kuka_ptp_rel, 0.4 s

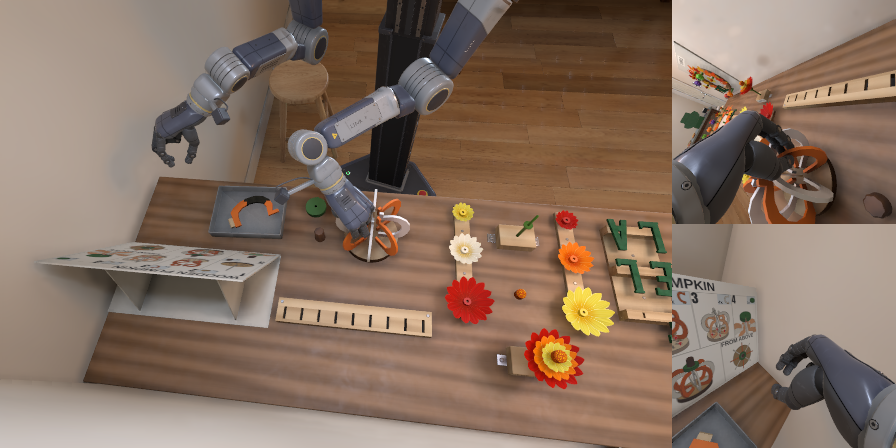R joints 41 7 -30 104 -27 -63 48, 505 -383 241, 33 -13 -93, 57 -76 31, 21, tips 16 29 124, 23 65 126, 7 64 125, -10 40 66, -21 40 59. L joints -41 36 6 52 -45 -99 89, 496 41 135, -10 16 -98, -54 -84 -8, 3, tips 15 -37 124, 24 -55 126, 6 -55 125, -10 -43 56, -22 -42 50. Torso joints 754. Base. Camera 834 150 908, -39 -18 -90, -35 94 -4

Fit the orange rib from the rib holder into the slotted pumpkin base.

R: PTP_REL {A1 0.04, A2 -0.09, A3 0.02, A4 0.12, A5 0.01, A6 0.02, A7 -0.07}
R: GRIP(21.1)
L: PTP_REL {A1 -0.04, A2 -0.08, A3 -0.01, A4 0.16, A5 0.00, A6 -0.07, A7 -0.01}
L: GRIP(23.6)
L: SET_thumb({thumb_x -0.2, thumb_y 13.7, thumb_z 0.4})
L: SET_index({index_x -0.1, index_y -13.7, index_z 0.0})
L: SET_middle({middle_x 0.0, middle_y -13.2, middle_z 0.1})
L: SET_ring({ring_x 0.1, ring_y 2.2, ring_z 4.1})
L: SET_little({little_x 0.6, little_y 2.0, little_z 2.1})
